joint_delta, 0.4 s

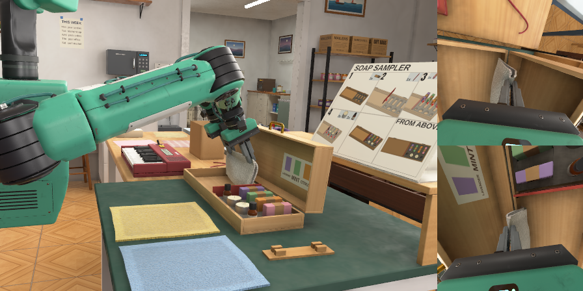R joints 111 -7 -112 66 -87 68 -15, 701 147 124, 44 0 -90, -90 1 -44, 4. L joints 102 52 -98 97 79 -72 -44, 702 314 122, 44 -1 -90, 90 -1 44, 5. Torso joints 454. Base. Camera 153 -957 379, 36 92 -17, 93 -36 5

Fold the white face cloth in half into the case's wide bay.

R503505494538488492535498 L492518497534484505520499 B500500500
